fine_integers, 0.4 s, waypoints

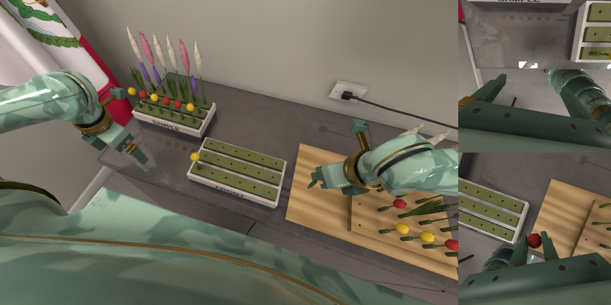R 364 -147 210, 30 17 -94, 52 -85 1, 27. L 276 373 203, 6 -1 -100, -24 -97 0, 110. Base. Camera 114 21 641, 48 16 -86, 31 -95 0
36371,-14740,20973,-29005,-8158,-5192,2670,27645,37323,20264,31108,-3834,1029,11000,0,0,0

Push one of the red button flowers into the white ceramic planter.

34484,879,20419,-25974,-13876,-4632,2171,27638,37326,20258,31095,-3833,1040,11000,19,10,3
